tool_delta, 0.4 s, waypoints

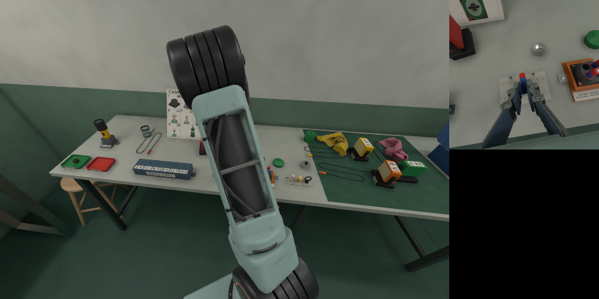R 39 624 565, 13 83 55, 99 -11 -7, 13. Base. Camera 690, 0 66 75, 100 0 0

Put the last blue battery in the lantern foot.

R519546494492454468487 B500500500
